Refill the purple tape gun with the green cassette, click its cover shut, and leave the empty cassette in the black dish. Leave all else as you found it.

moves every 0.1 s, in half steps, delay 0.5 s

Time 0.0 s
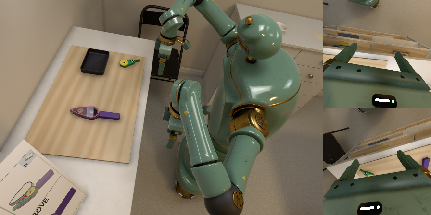C553 R523665432501600498486498401110e555611496 L533666344500600500483500401110e557632280

hold
B501500501
B503501504
R500500500 L500500500 B506503508
B509505512
B512506516
B515507520
B518509523
B520510525
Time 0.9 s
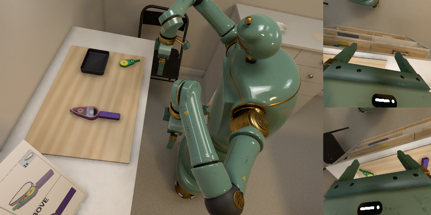C553 R522665431501600498487498401110e553611495 L532666343499600500484499401110e558632279

B521511528
B522512530
B523512531
B524512532
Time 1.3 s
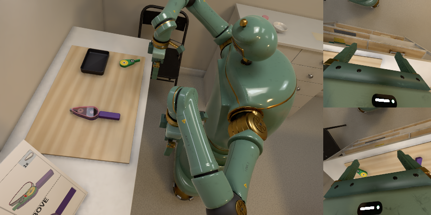C553 R514665422501600498492498400110e541611488 L529666335500600500490499401110e558632272

B524512532
B524512532
B524512531
B522511529
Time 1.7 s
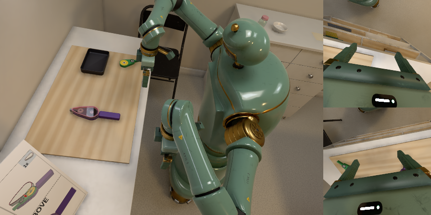C553 R503665407502600498501498400110e524611476 L525666322500600500498500400110e559632263

B520510527
B519509525
B517508521
B514507518
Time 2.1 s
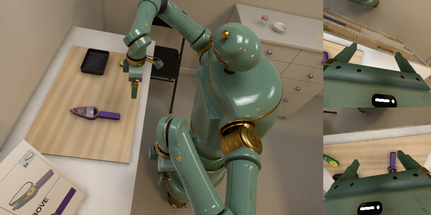C553 R492665391502600499510498401110e507611461 L522666309500600500508500400110e562632252

B511506514
B507504510
B504502506
hold
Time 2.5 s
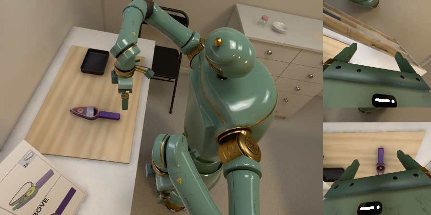C553 R484665378502600499518498402110e494611449 L520666298500600500515500401110e564632244

hold
hold
hold
E496500
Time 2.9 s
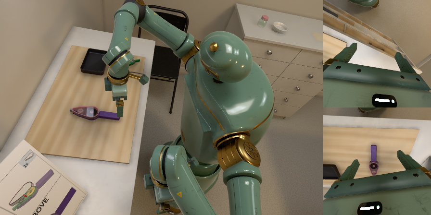C553 R481665372502600499521498402110e489611443 L520666293500600500518500402110e566632241

E479499
E449496
E414494
E384492
E364491
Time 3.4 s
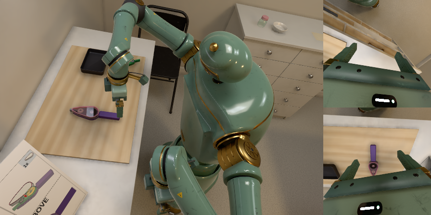C553 R481665372502600499521498402110e489611443 L520666293500600500518500402110e566632241

E358490
E366491
E388492
E420495
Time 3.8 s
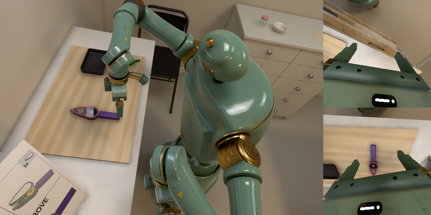C553 R481665372502600499521498402110e489611443 L520666293500600500518500402110e566632241

hold
hold
hold
hold
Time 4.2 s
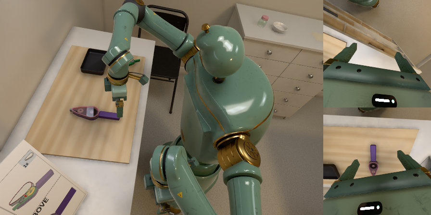C553 R481665372502600499521498402110e489611443 L520666293500600500518500402110e566632241

hold
hold
hold
R495498503500508500500 L499500503
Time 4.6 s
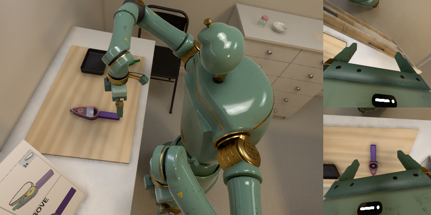C553 R481665372502600499521498402110e489611443 L520666293500600500518500402110e566632241

R488500503500516500500 L495500504499500503500
R480500505500526500500 L491498509
R474500506500532500497 L490498511500502504496
R472502507500536500500 L489500514500502504500
R472504507500536500497 L490502516499502507500
R472504507501536502500 L488502517499502507500
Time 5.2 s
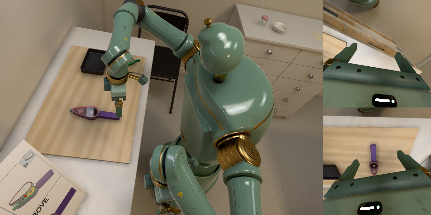C553 R480665372502600499515498401110e489611443 L520667293499600499518499402110e565632241

R475502507501536502500 L488502521498502505496
R477502507498536501500 L488502521498502505500
R478502506498536501500 L488502521501502506500
R478502504500536500500 L488502521501502506500
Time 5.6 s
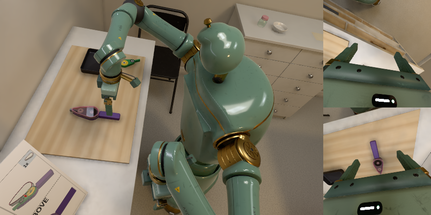C553 R474665373502600498490499400106e488613443 L517667296496600499517499401106e562632242

R479500503500534500496 L488502521499502507496
R480502505501534502500 L489502523499502507500
R481504507501536502495 L488502526499504507500
R483506506500536500500 L488504526499504507500
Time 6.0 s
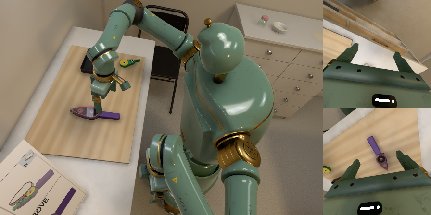C553 R470666375501600498467498406106e488613444 L515667300492600498516499401102e559631243

R485506505500536500500 L488504526499502507496
R486504504500536500500 L488502526500502509500
R488502503500536500497 L488500526500502509500
R491502504500534500500 L488500526500502509500
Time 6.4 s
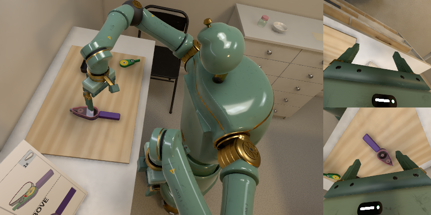C553 R465667376500600498441498419101e487615443 L511668305487599497514499401098e553630245

R493502503501534502500 L487502528499504507495
R491504504501536502500 L486502531499504507500
R490504502500536500500 L486504531500502509500
R490504502498536501500 L488504535500504509500
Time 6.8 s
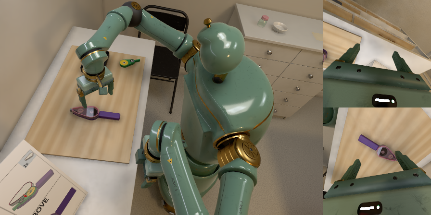C553 R463668377500600498422499438098e487616443 L508669310481598497512499401094e548630248

R492504502498536501496 L487502537500504509495
R490506502500536500500 L487502542501504511500
R490506502500536500500 L486504544499504512497e459504530
R492506502500534500500 L486506546499504512500e458504533
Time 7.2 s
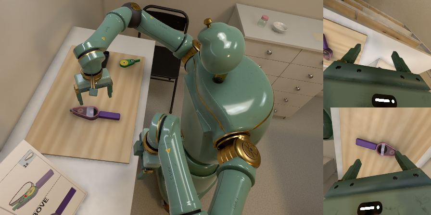C553 R461669377499600499408499460098e486617443 L505669316476597496511499401089e542629251

R493506503500534500500 L488506550501506511497
R493506503500536500500 L489506552502506513500
R495506503501536502496 L487506552500506513497
R495506503501536502500 L485508553500506513500
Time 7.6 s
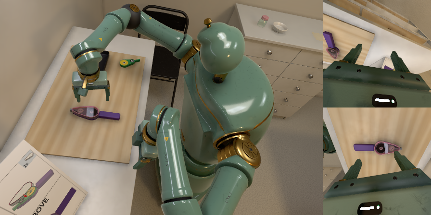C553 R459670377499600498401499486094e486619443 L502670325469595496508498400081e534628257

R496506502500536500500 L485508553499504512497
R496506500500536500500 L485506553501504511500
R496508502500536500500 L485502553502506513497e468504548
R498508501500534500500 L485502552502506513500e470508545
